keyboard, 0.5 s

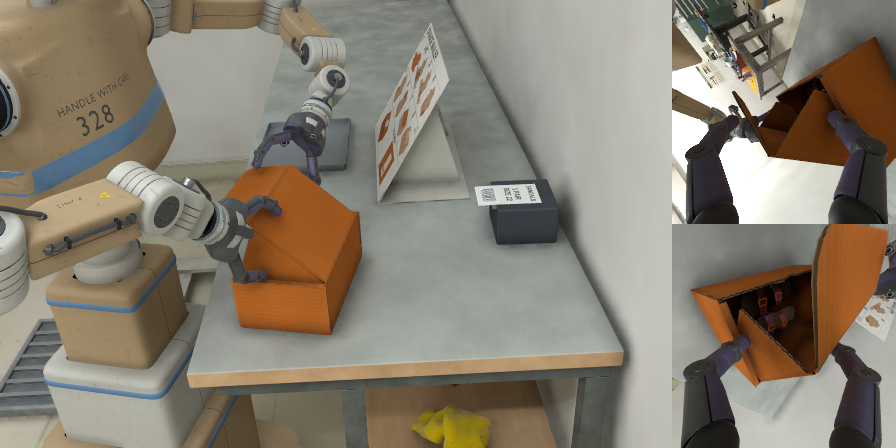R -159 582 969, 37 66 65, 29 -75 60, 87, tips 0 -48 146, 0 56 147. L -145 568 1161, -39 45 -80, 57 80 17, 105, tips 0 60 146, 0 -62 147. Base. Camera 726, -4 49 87, 100 8 0

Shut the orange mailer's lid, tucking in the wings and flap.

R> d1 s2 k1 q1 x21 thumb 0 1 0 index 0 -1 -1 L> a2 f6 s4 i3 q1 l3 x24 thumb 0 -28 4 index 0 15 0
